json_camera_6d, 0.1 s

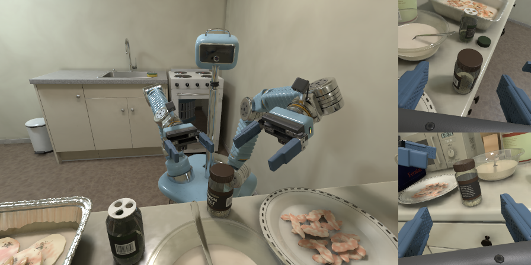R -15 51 545, 45 44 -78, -89 20 -40, 94. L 118 39 422, -79 56 -25, -50 -35 79, 94. Camera 1251, 3 -91 -41
{"right": {"position": [-0.015, 0.051, 0.545], "rotation": [0.020, -0.878, -0.478, -0.894, 0.198, -0.402], "gripper": 0.094}, "left": {"position": [0.118, 0.039, 0.422], "rotation": [-0.352, -0.752, -0.557, -0.496, -0.355, 0.793], "gripper": 0.094}}

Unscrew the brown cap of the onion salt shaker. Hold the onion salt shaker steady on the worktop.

{"right": {"position": [0.012, 0.071, 0.505], "rotation": [0.034, -0.893, -0.450, -0.885, 0.182, -0.428], "gripper": 0.094}, "left": {"position": [0.100, 0.043, 0.404], "rotation": [-0.361, -0.771, -0.525, -0.386, -0.389, 0.836], "gripper": 0.094}}
